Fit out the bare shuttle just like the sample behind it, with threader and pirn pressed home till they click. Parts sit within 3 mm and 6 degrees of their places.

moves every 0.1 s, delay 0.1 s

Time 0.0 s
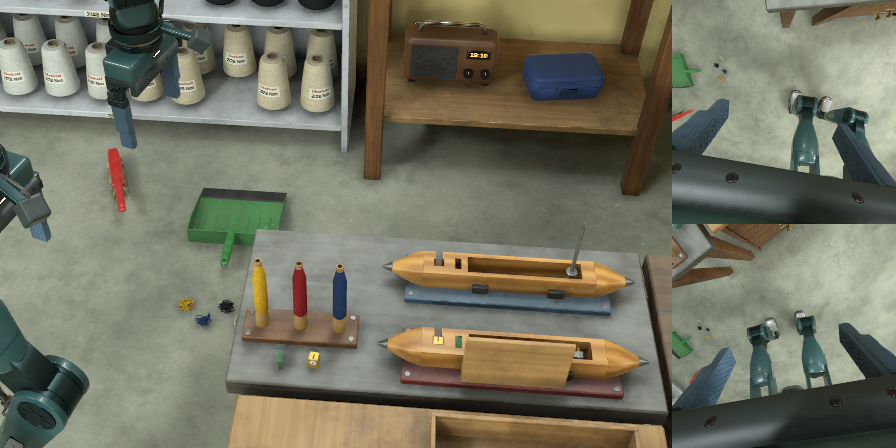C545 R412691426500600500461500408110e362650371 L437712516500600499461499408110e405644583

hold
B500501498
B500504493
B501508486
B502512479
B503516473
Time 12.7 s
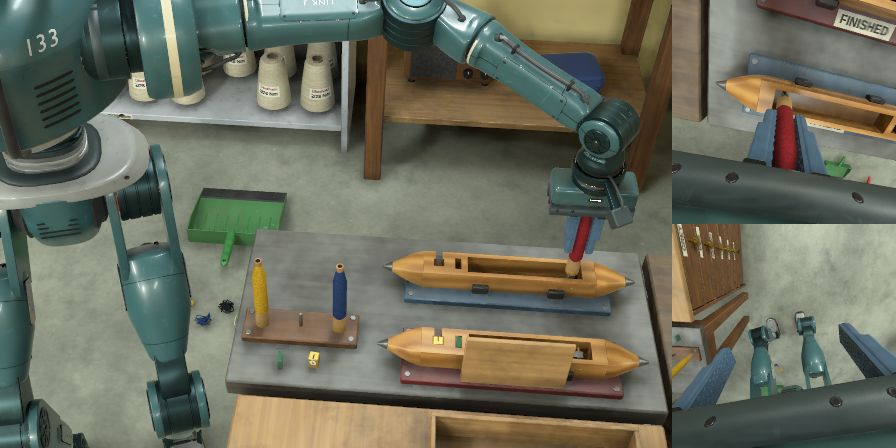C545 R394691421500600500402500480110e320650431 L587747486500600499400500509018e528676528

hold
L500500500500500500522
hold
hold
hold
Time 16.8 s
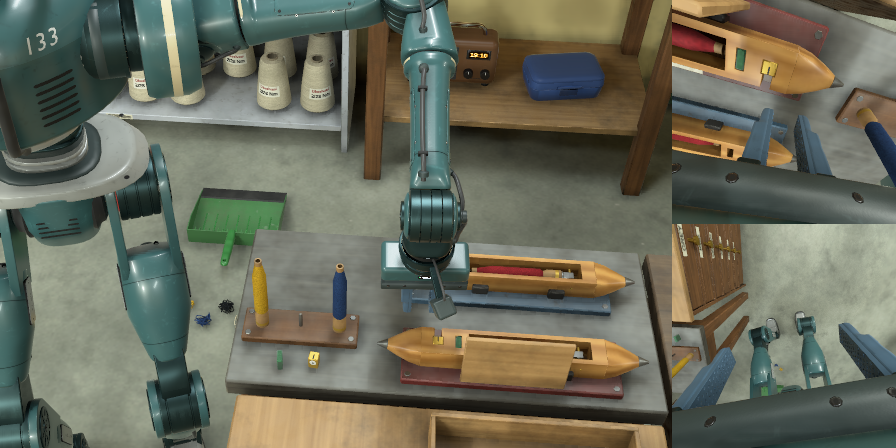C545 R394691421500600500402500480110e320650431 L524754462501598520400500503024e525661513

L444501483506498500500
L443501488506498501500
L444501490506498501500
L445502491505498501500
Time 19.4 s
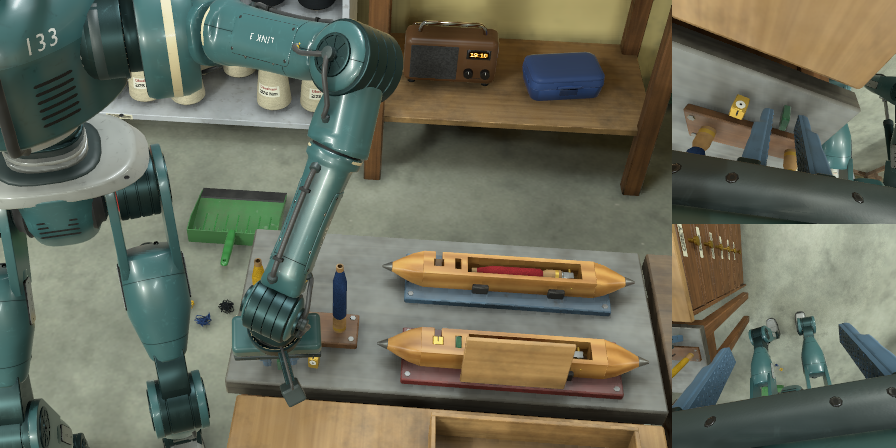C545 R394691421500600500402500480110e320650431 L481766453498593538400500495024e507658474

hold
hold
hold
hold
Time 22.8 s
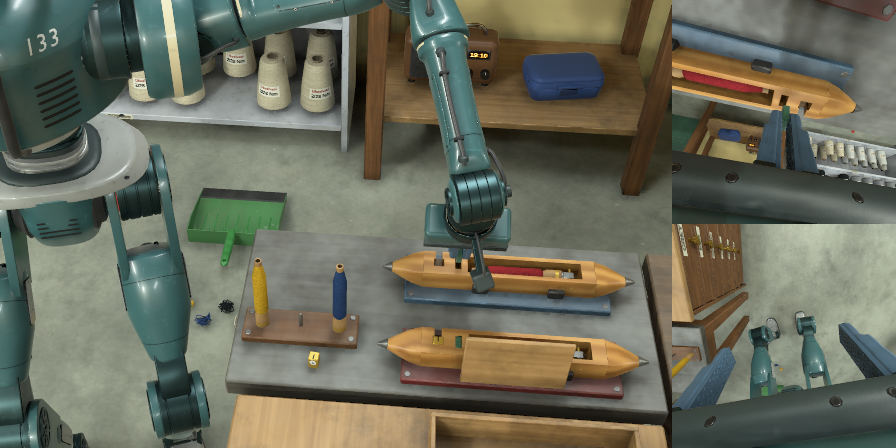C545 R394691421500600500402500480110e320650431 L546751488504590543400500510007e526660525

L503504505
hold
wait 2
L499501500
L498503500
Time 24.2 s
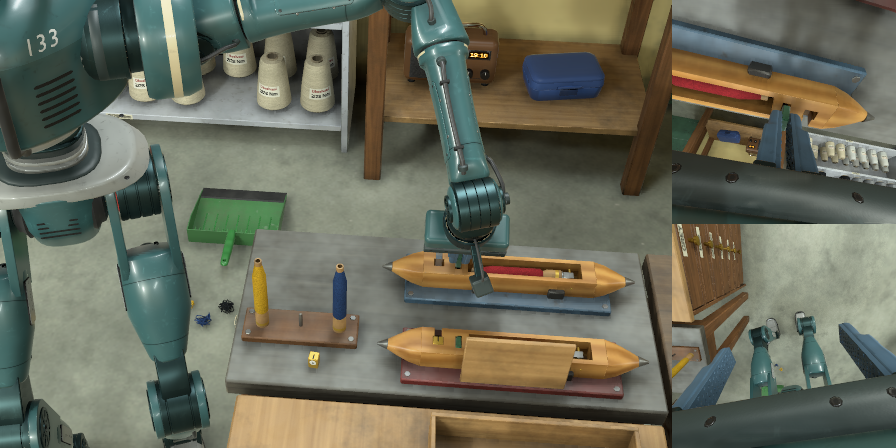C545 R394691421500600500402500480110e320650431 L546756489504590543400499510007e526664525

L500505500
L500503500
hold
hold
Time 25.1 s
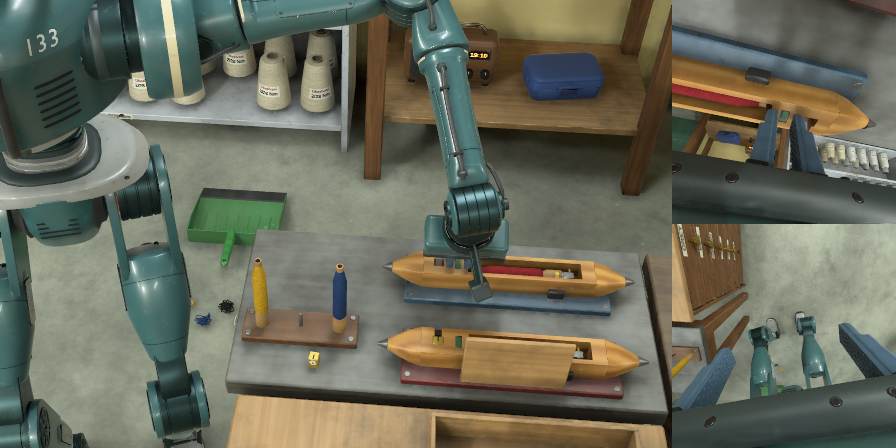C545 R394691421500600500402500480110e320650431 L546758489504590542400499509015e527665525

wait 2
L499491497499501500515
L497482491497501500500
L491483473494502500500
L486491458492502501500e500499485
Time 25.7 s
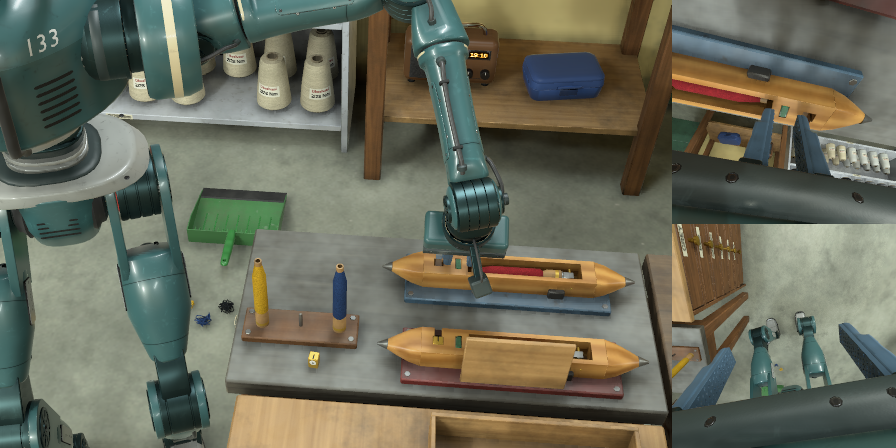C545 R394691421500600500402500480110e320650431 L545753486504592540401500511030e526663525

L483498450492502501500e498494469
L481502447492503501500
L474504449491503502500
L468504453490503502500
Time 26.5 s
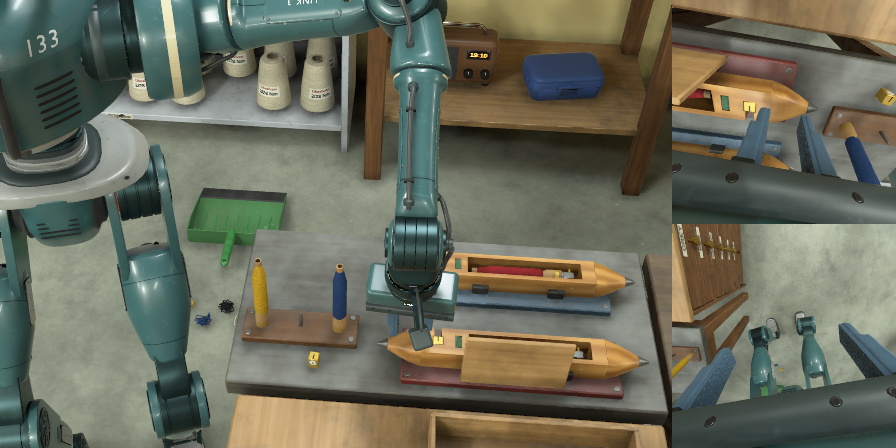C545 R394691421500600500402500480110e320650431 L520754452503599515402500518030e523657506

L447504502492502502500
L449506504493502502500
L460508503494502501500
L472510502495502501500
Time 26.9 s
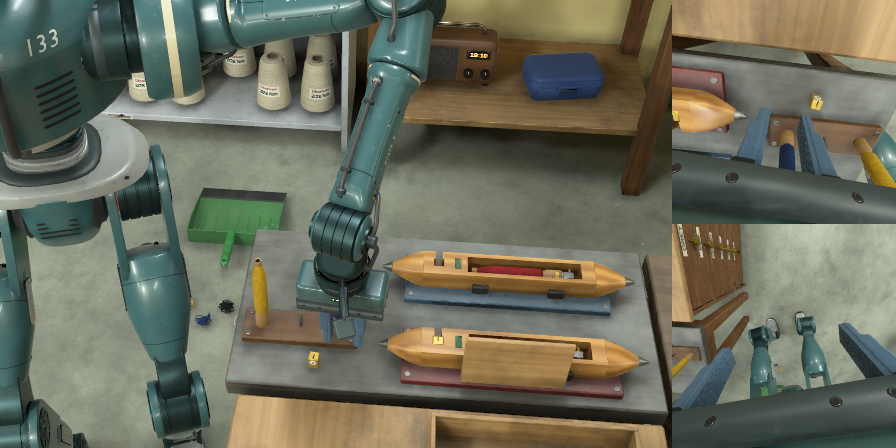C545 R393691421500600500402500480110e320650431 L498756453501600504402500521030e522656505

L486507501496501502500
hold
hold
L500500500
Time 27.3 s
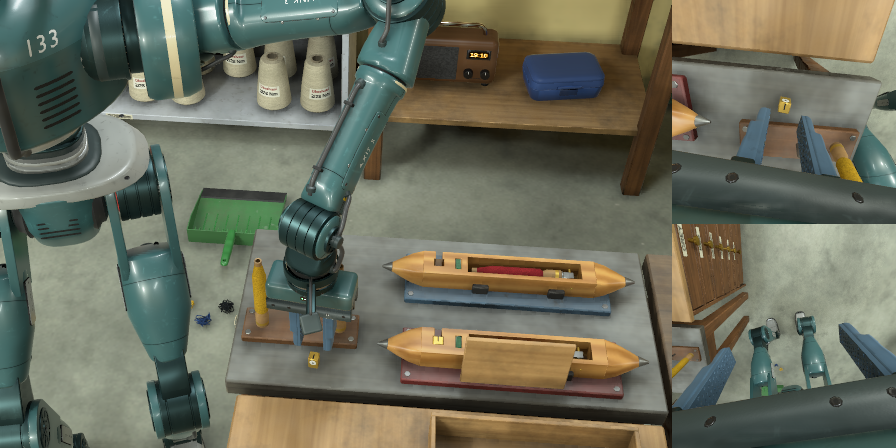C545 R394691421500600500402500480110e320650431 L493758453500600500403500523030e522656505

L500502500
L500510499
L500518499
L499521499
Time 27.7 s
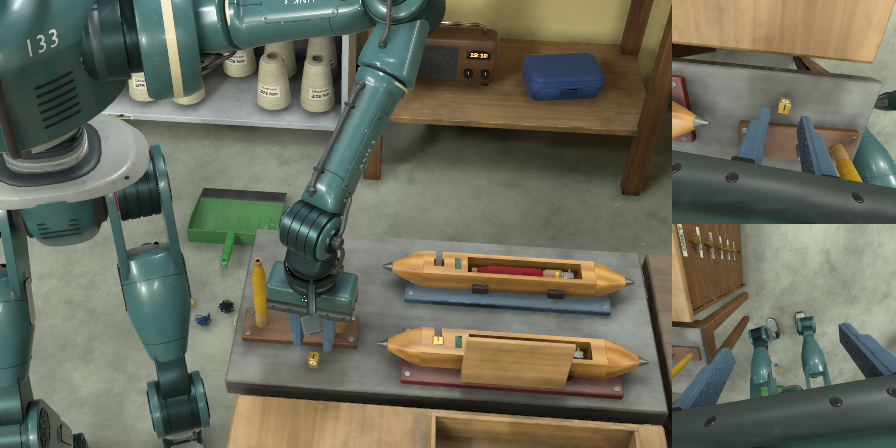C545 R394691421500600500402500480110e320650431 L493760453500600500403500523030e522657502

L500519500500500499500
L500512500
L500504500500500500500
hold
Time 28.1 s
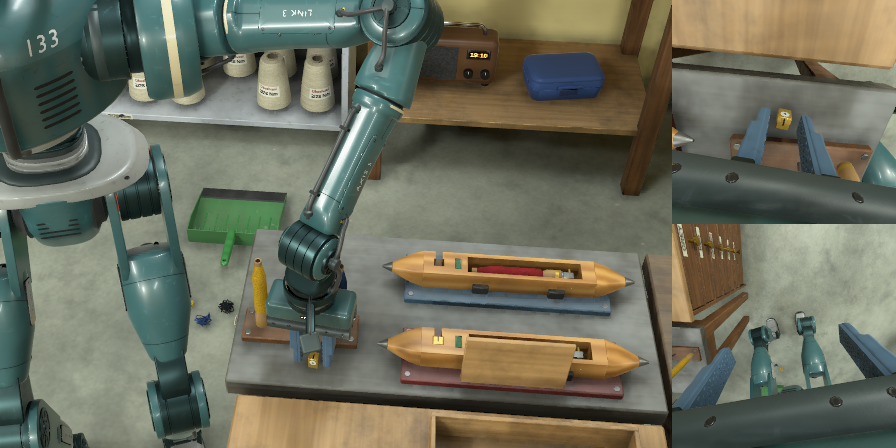C545 R394691421500600500402500480110e320650431 L493767453500600500403500522030e521659498

L500499500500500500470
hold
hold
hold
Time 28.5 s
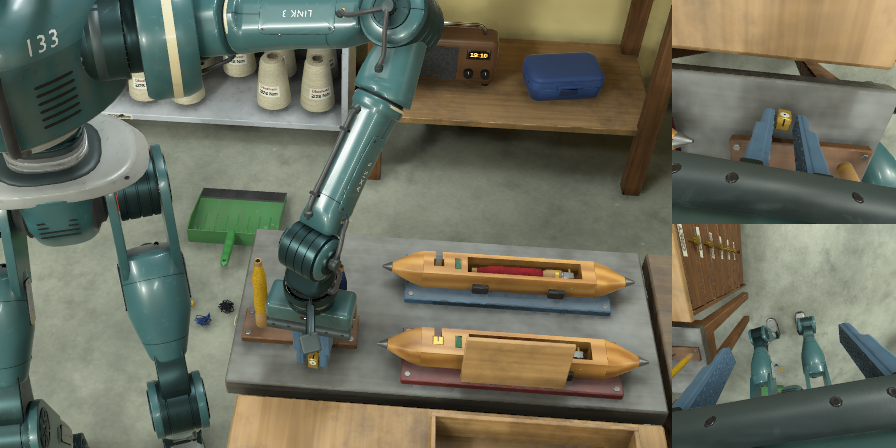C545 R394691421500600500402500480110e320650431 L493767453500600500403500522014e521659498

hold
hold
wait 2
L500491500500497500500
L500482500500494500500
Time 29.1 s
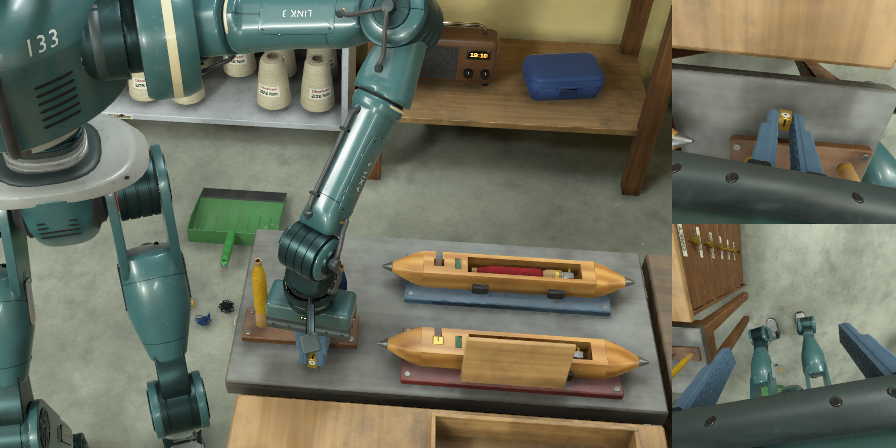C545 R394691421500600500402500480110e320650431 L493766453500600500402500521013e521659499

L500477500500488500500
L500476500500483500500
L500476500500481500500
L500476500500480500500
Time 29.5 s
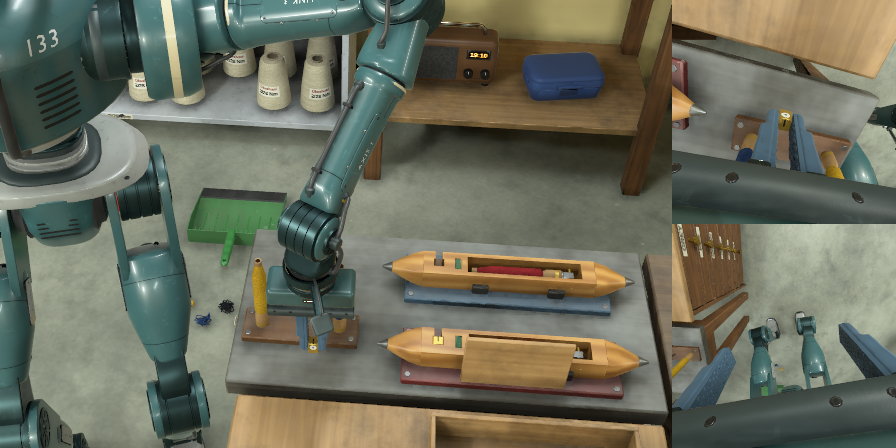C545 R394691421500600500402500480110e320650431 L493756453500600500400500500013e522655505

L500476500500480500500
L500476500500481500500
L499476500500481500500
L500477500500481500500
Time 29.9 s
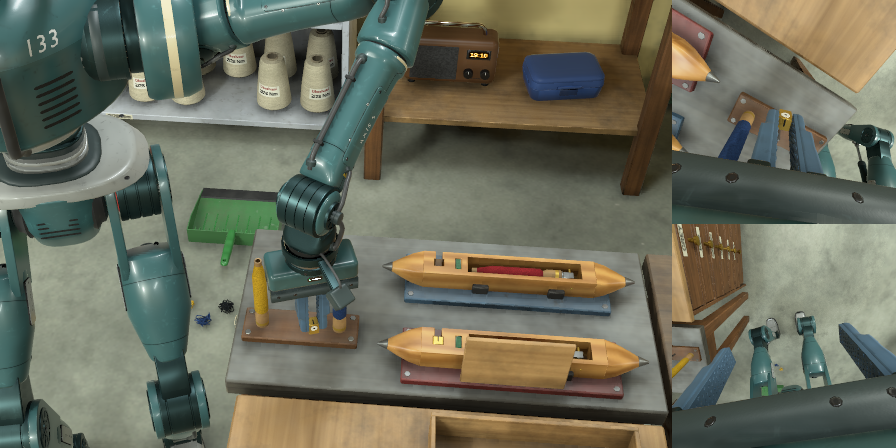C545 R394691421500600500402500480110e320650431 L493745453500600500404500472013e522652511

L500477500500481500500
L500476500500480500500
L500476500500480500500
L500477500500481500500
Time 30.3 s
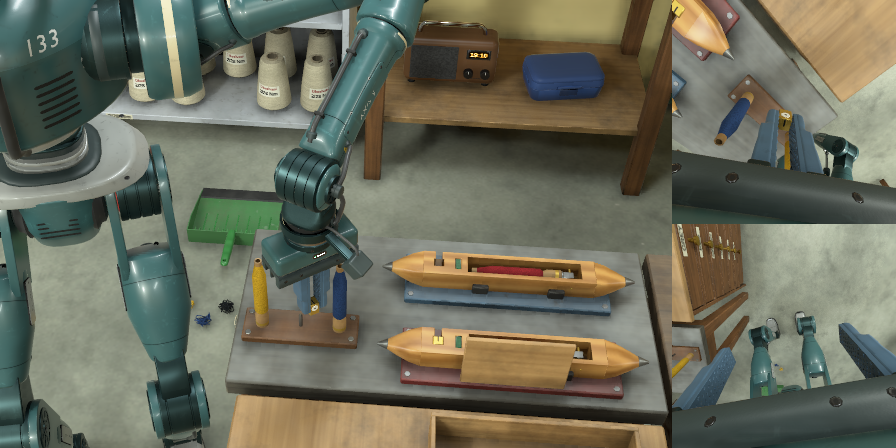C545 R394691421500600500402500480110e320650431 L493735453500600500416500445013e522650515

L501478501500481500500
L502480501500481500500
L503483502500481500500
L504486503500481500500
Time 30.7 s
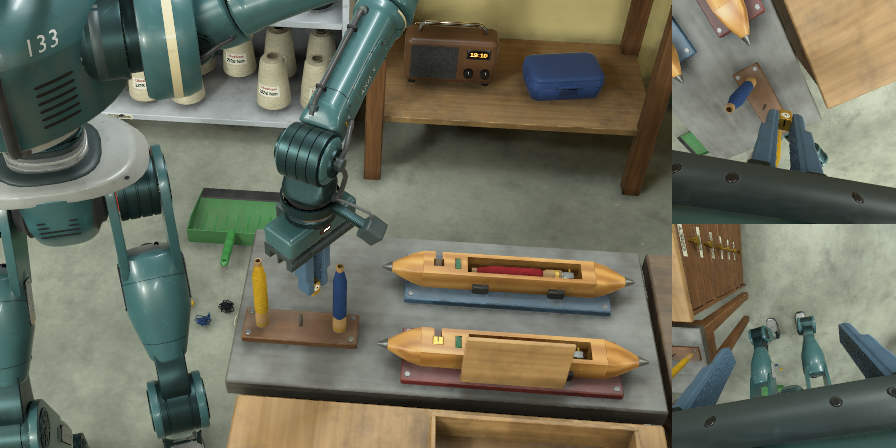C545 R394691421500600500402500480110e320650431 L493727453500600500435500424013e521647519

L505488505500481500500
L507490505500481500500
L508493506500481500500
L509495507500481500500
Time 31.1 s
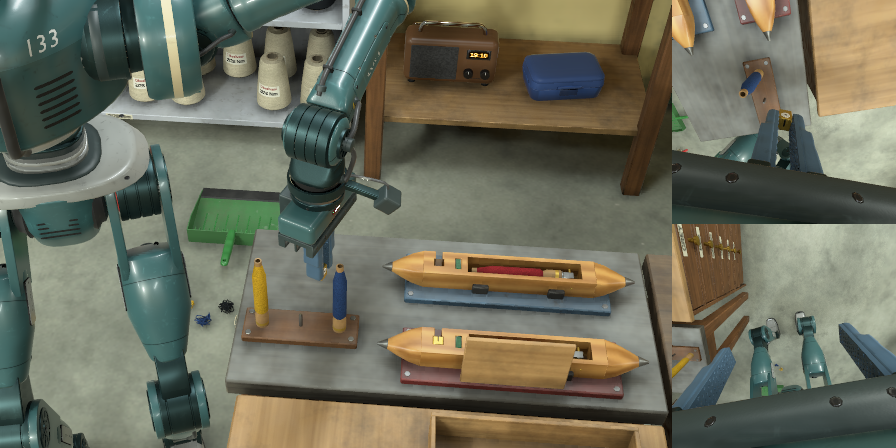C545 R394691421500600500402500480110e320650431 L496723455500600500458500409013e521647523

L510498508500480500500e503508512
L511501509500480500500
L512504510501481500500
L513505511500481500500
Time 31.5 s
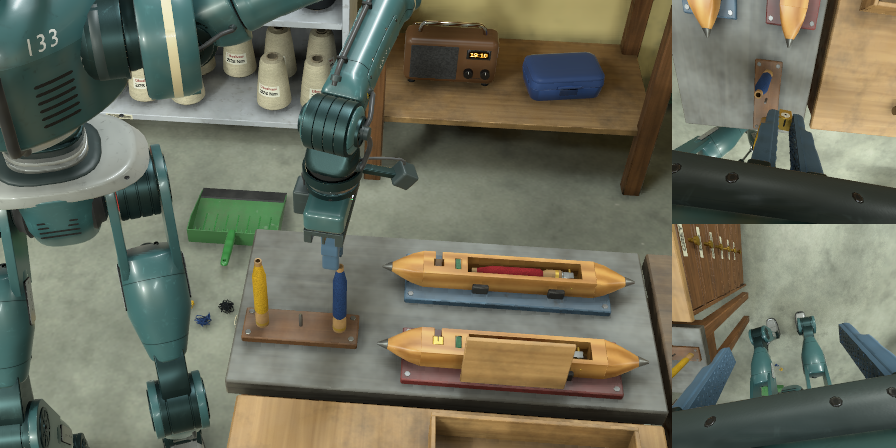C545 R394691421500600500402500480110e320650431 L501723459499600500485500401013e523651529

L515508512500481499500
L516510513500481499500
L517511514500481500500
L517511514500481500500
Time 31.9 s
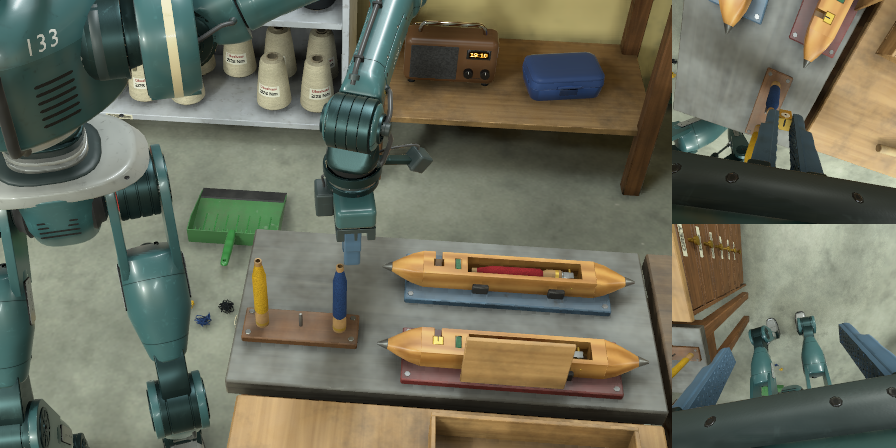C545 R394691421500600500402500480110e320650431 L507727464500600500513500401013e522653536

L517512514500480500500
L516511513500480499500
L516511513500481499500
L516511513500481500500
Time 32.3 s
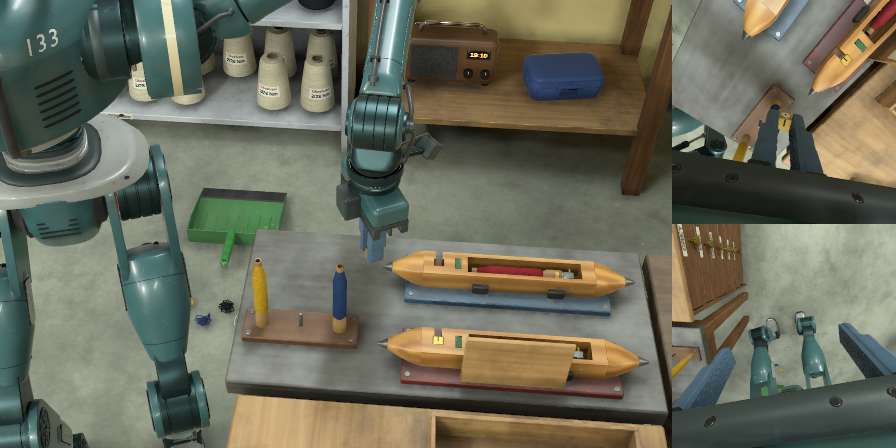C545 R394691421500600500402500480110e320650431 L514732470500600500541500409013e520648539

L517512513500481500500
L517512514500481500500
L516511514500481500500
L516511513500481500500
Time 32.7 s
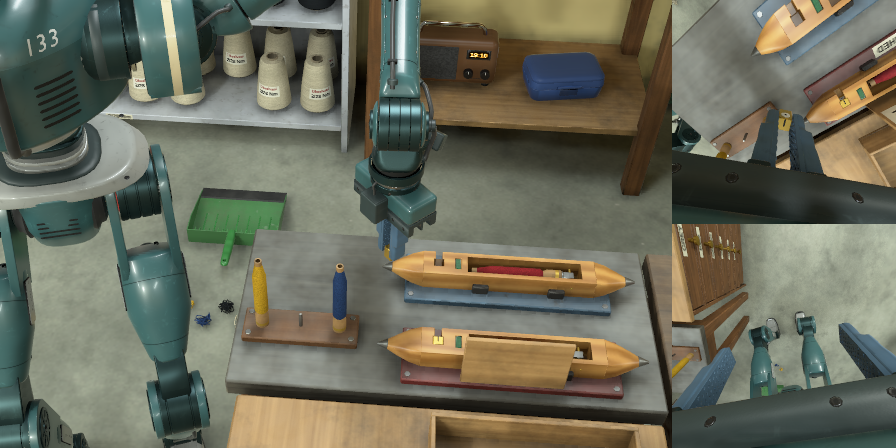C545 R394691421500600500402500480110e320650431 L521737475499600500565500424013e518646542

L516512513500481499500
L517512513500481499500
L519513516500480500500
L521516518500480500500
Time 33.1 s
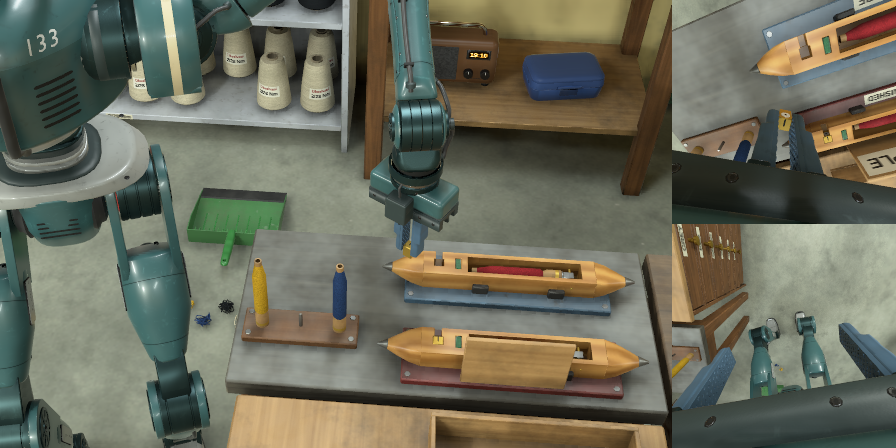C545 R393691421500600500402500480110e320650431 L528742481500600500584500445013e517644543

L521517517500481500500
L519516515500481500500
L515514512500481499500
L512513510500482499500
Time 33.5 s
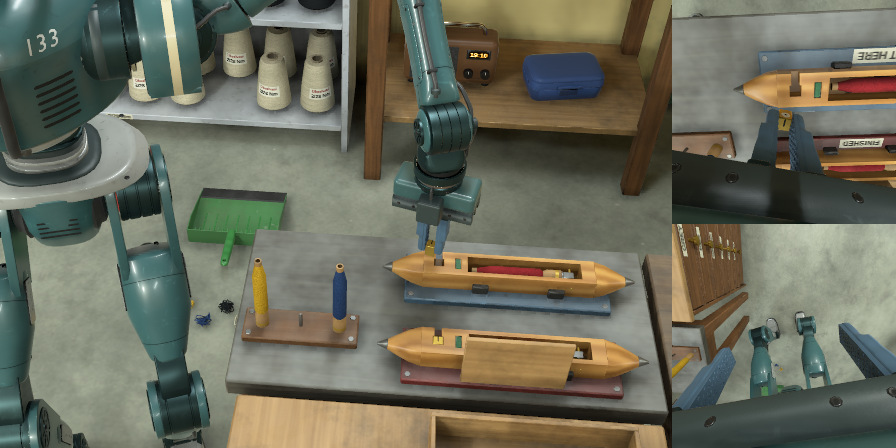C545 R394691421500600500402500480110e320650431 L536749487500600500596500471013e518645542

L509513508500485500500
L506511505500488500500
L503507502
hold
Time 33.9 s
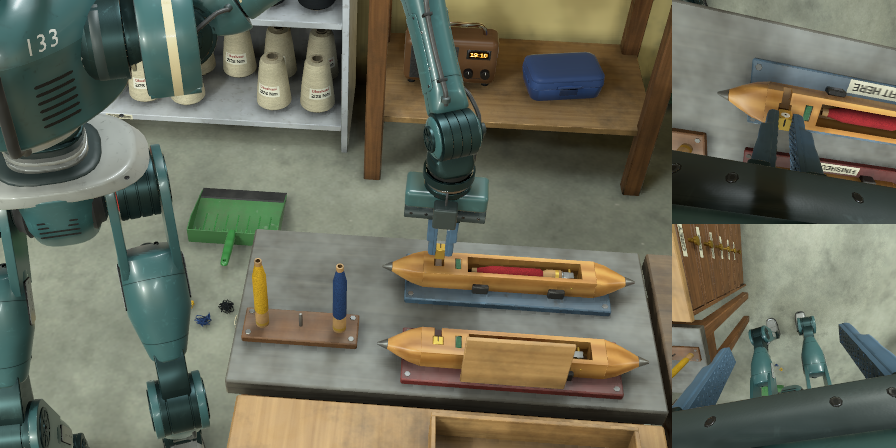C545 R394691421500600500402500480110e320650431 L539753490500600500599500488013e519647541

L500500500500500500500
hold
hold
L500500501
L499501501500499500500
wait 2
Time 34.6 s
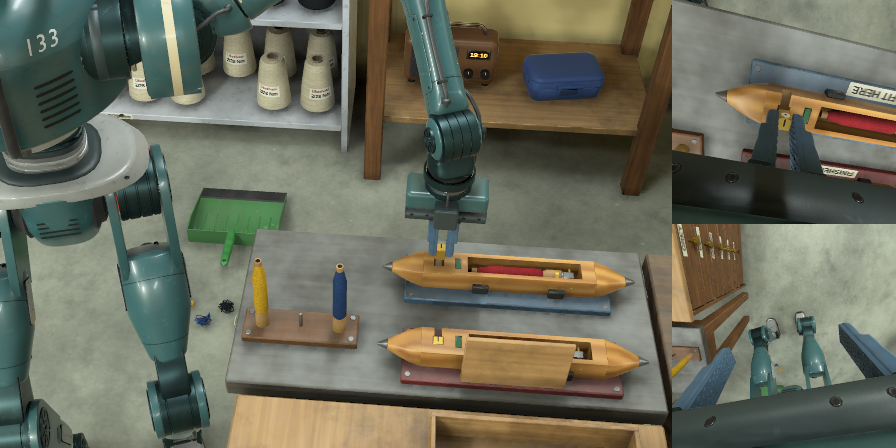C545 R394691421500600500402500480110e320650431 L539754490500600500599500489013e519647541

hold
L500501500
L500503499
L500505499
L500506499
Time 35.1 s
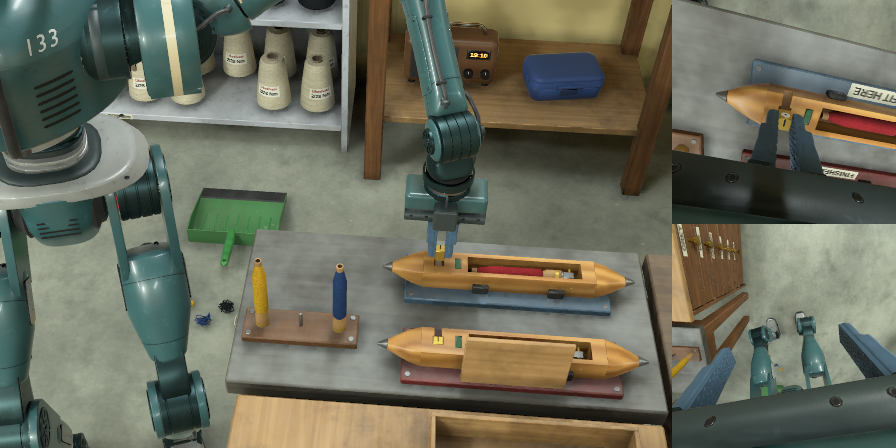C545 R394691421500600500402500480110e320650431 L539754490500600500599500489013e519648541

L500506500
L500506500
L500506500
L500506500
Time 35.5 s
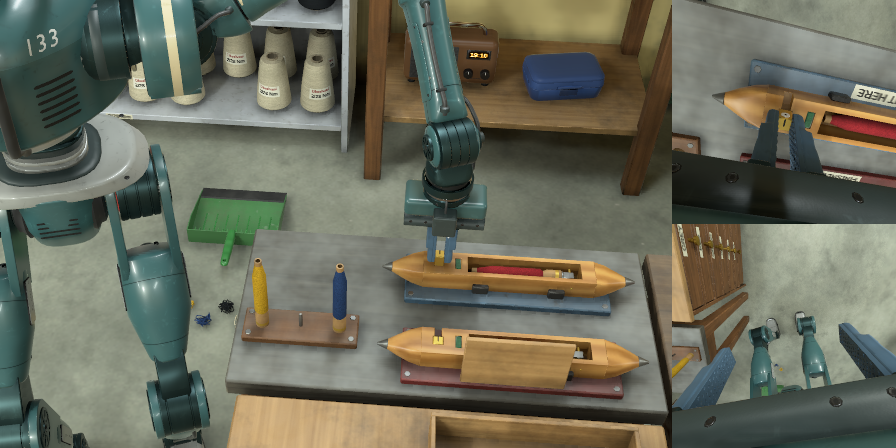C545 R394691421500600500402500480110e320650431 L539757490500600500599500488013e520649540

L500505500
hold
hold
hold
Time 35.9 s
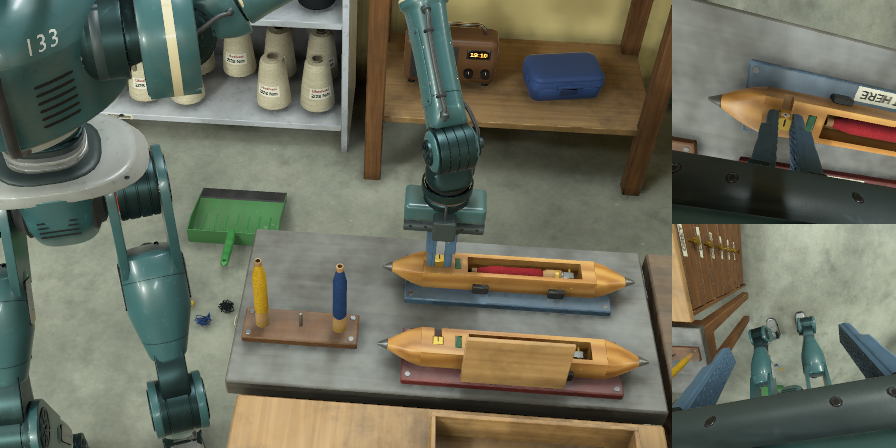C545 R394691421500600500402500480110e320650431 L539759490500600500599500489013e520650540

L500500500500500500510
L500500500500500500508
hold
hold
L500499500
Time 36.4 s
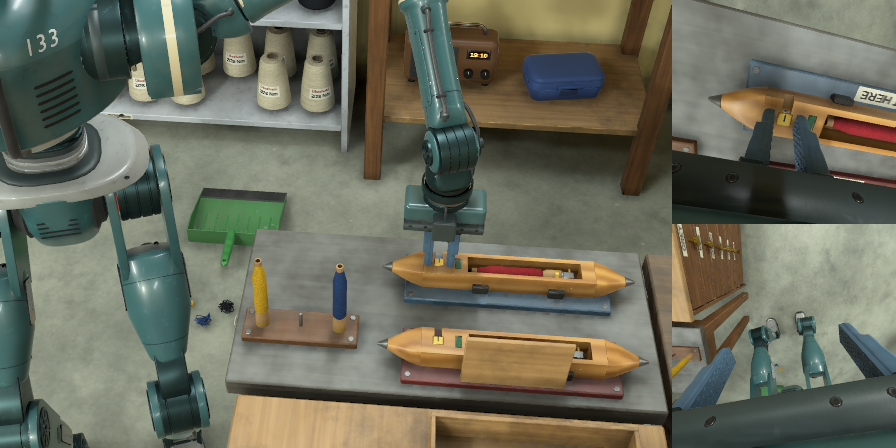C545 R394691421500600500402500480110e320650431 L539759490500600500599500489021e520650540

L500497500
L500495500500500500479
hold
hold
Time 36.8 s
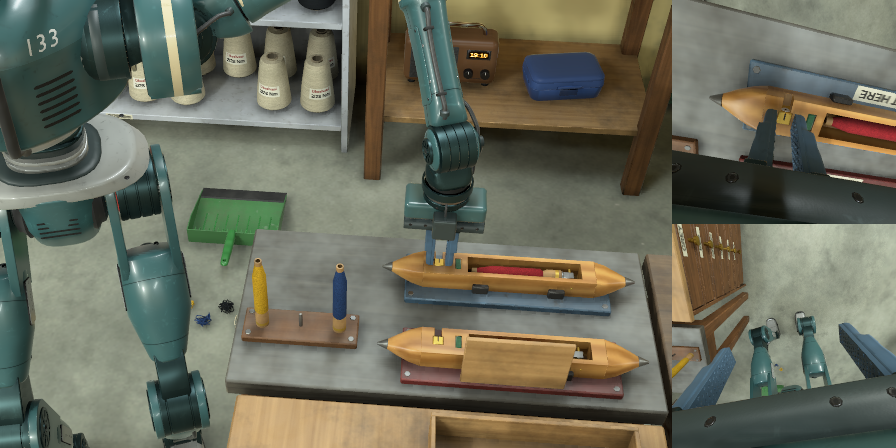C545 R394691421500600500402500480110e320650431 L539757490500600500599500489008e520649540

hold
L500503500
L500507500
L500510500
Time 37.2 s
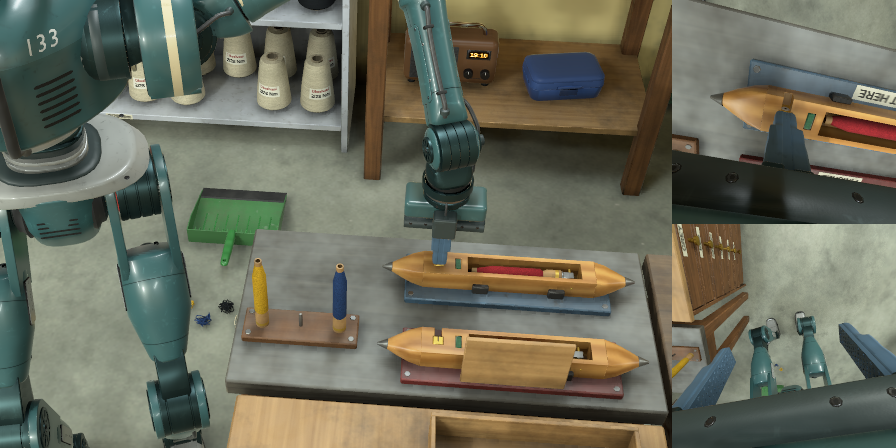C545 R393691421500600500402500480110e320650431 L539758490500600500599500489000e520650540

L500510500
L500512501
hold
hold
